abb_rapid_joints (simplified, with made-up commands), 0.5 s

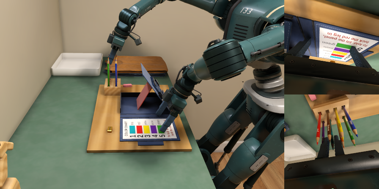R joints 109 31 -124 85 -89 54 -125, 602 -188 155, 38 0 -93, 0 100 0, 15. L joints 87 37 -122 126 36 -70 107, 403 136 31, 48 0 -88, 0 100 0, 109. Torso joints 375. Base. Camera 546 1025 545, -7 -91 -42, -100 6 3
T_ROB_R: MoveAbsJ [109.3,30.8,-124.3,84.7,-89.4,54.4,-125.4], v10, fine, tool0;
T_ROB_R: g_MoveTo 15.1;
T_ROB_L: MoveAbsJ [87.4,37.5,-122.3,126.0,36.0,-70.0,106.6], v10, fine, tool0;
T_ROB_L: g_MoveTo 109.2;
Set_torso [375.5];
Set_base [0.0,0.0,0.0];

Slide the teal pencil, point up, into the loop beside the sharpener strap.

T_ROB_R: MoveAbsJ [109.1,30.7,-124.3,84.4,-89.3,54.4,-125.7], v10, fine, tool0;
T_ROB_R: g_MoveTo 0.1;
T_ROB_L: MoveAbsJ [86.9,37.1,-122.6,125.1,36.1,-69.3,106.4], v10, fine, tool0;
T_ROB_L: g_MoveTo 110.0;
Set_base [0.0,-0.1,0.0];
